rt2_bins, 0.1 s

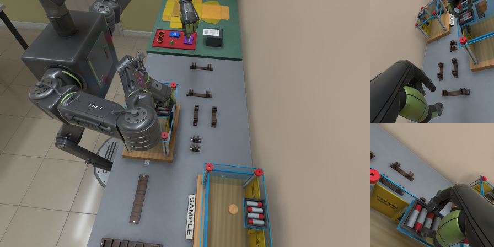R 329 -44 234, 0 0 -100, 100 -1 0, 31, tips 15 25 124, 23 70 125, 6 71 125, -10 40 65, -22 39 59. L 391 333 313, 4 -8 -100, -42 90 -9, 13, tips 16 -27 124, 15 -66 125, 6 -43 74, -10 -40 66, -22 -39 59. Base. Camera 457 -569 892, -3 55 -83, 100 10 3

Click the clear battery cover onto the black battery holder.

0 128 128 126 128 128 128 165 128 127 128 128 128 128 128 128 128 128 128 128 128 128 128 128 128 128 128 128 128 221 128 128 128 128 128 128 128 128 128 128 128 128 128 128 128 128 128 128
